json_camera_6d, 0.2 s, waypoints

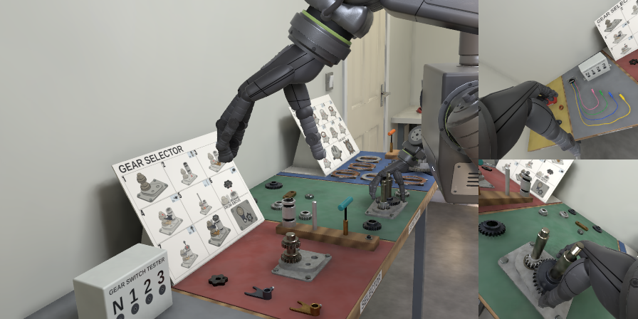R 457 114 1419, -3 100 0, -94 -2 34, 73, tips 13 -3 105, 20 83 105, 5 83 105, -9 34 51, -18 33 46. L 38 -10 513, 6 97 24, 97 1 -26, 81, tips 13 10 103, 18 -89 104, 3 -90 105, -11 -90 102, -24 -88 86. Base. Camera 514, -6 -97 -24
{"right": {"position": [0.457, 0.114, 1.419], "rotation": [-0.343, -0.012, -0.939, -0.939, -0.024, 0.343], "gripper": 0.073, "thumb": [0.013, -0.003, 0.105], "index": [0.020, 0.083, 0.105], "middle": [0.005, 0.083, 0.105], "ring": [-0.009, 0.034, 0.051], "little": [-0.018, 0.033, 0.046]}, "left": {"position": [0.038, -0.010, 0.513], "rotation": [0.254, -0.251, 0.934, 0.966, 0.008, -0.260], "gripper": 0.081, "thumb": [0.013, 0.010, 0.103], "index": [0.018, -0.089, 0.104], "middle": [0.003, -0.090, 0.105], "ring": [-0.011, -0.090, 0.102], "little": [-0.024, -0.088, 0.086]}, "base": [0.000, 0.000, 0.000]}

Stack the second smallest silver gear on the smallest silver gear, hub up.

{"right": {"position": [0.454, 0.069, 1.408], "rotation": [-0.343, -0.011, -0.939, -0.939, -0.024, 0.343], "gripper": 0.074, "thumb": [0.013, -0.004, 0.105], "index": [0.020, 0.083, 0.105], "middle": [0.005, 0.083, 0.105], "ring": [-0.009, 0.034, 0.054], "little": [-0.018, 0.034, 0.048]}, "left": {"position": [0.038, -0.010, 0.513], "rotation": [0.254, -0.251, 0.934, 0.966, 0.008, -0.260], "gripper": 0.081, "thumb": [0.013, 0.010, 0.103], "index": [0.018, -0.089, 0.104], "middle": [0.003, -0.090, 0.105], "ring": [-0.011, -0.090, 0.102], "little": [-0.024, -0.088, 0.086]}, "base": [0.000, 0.000, 0.000]}
